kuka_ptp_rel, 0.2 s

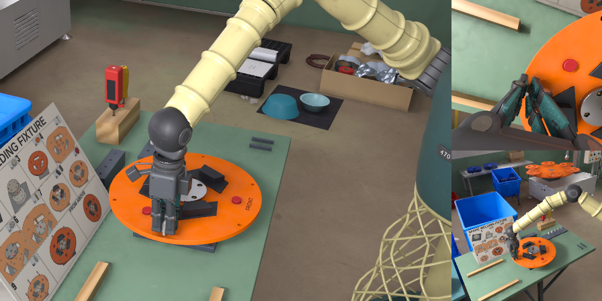R joints 125 5 21 76 -25 -54 64, 897 -107 120, 1 0 -100, -65 -76 -1, 7. Torso joints 580. Base. Camera 1308 813 911, -44 -74 -51, -88 46 9

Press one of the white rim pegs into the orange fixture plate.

PTP_REL {A1 0.29, A2 -0.05, A3 -0.01, A4 -0.06, A5 0.20, A6 -0.30, A7 -0.10}
GRIP(0.3)
